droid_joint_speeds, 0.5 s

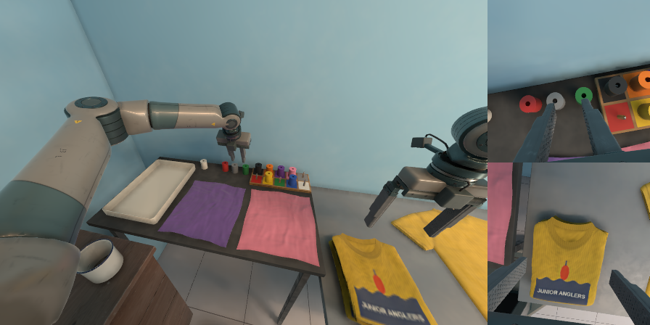R joints 104 64 -87 127 -75 98 -116, 457 -324 1009, 0 0 -100, 1 -100 0, 128. L joints 103 32 -104 92 -100 70 -119, 751 166 952, 39 -2 -92, -5 -100 0, 40. Torso joints 640. Base. Head 11 36. Camera 142 16 1381, 79 16 -58, 20 -98 0

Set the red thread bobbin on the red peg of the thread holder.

[0.00, 0.00, 0.00, 0.00, 0.00, 0.00, 0.00, 0.00, -0.03, 0.16, -0.02, -0.06, 0.05, -0.07, -0.25, 0.69, 0.000, 0.000, 0.000, 0.000, 0.00, 0.00]
